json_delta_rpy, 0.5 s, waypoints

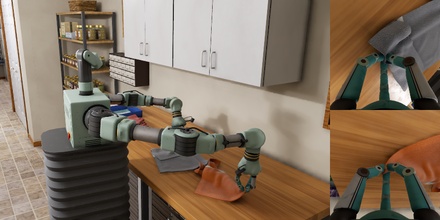R 587 -498 85, 1 10 -99, 14 98 10, 4, tips 0 -6 146, 9 7 146, -9 9 146. L 617 180 47, 0 -44 -90, 0 -90 44, 6, tips 0 10 147, 8 -5 146, -10 -9 146. Base. Camera -194 -1433 765, 38 88 -28, 92 -39 1

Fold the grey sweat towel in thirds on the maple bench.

{"right": {"position": {"x": 0.1, "y": 0.0, "z": 0.0}, "grip": 0.12, "thumb": {"thumb_x": 0.0, "thumb_y": 20.5, "thumb_z": -13.5}, "index": {"index_x": -26.1, "index_y": -17.2, "index_z": -20.6}, "middle": {"middle_x": 22.9, "middle_y": -16.7, "middle_z": -19.0}}, "left": {"position": {"x": -1.0, "y": 13.7, "z": 0.5}, "rotation": {"roll": -0.4, "pitch": -0.2, "yaw": 0.6}, "grip": 0.12, "thumb": {"thumb_x": 0.0, "thumb_y": -22.0, "thumb_z": -13.5}, "index": {"index_x": -26.2, "index_y": 15.1, "index_z": -20.8}, "middle": {"middle_x": 25.3, "middle_y": 18.0, "middle_z": -19.8}}, "base": {"forward": 0.1, "left": -0.2, "turn_left": 0.0}}
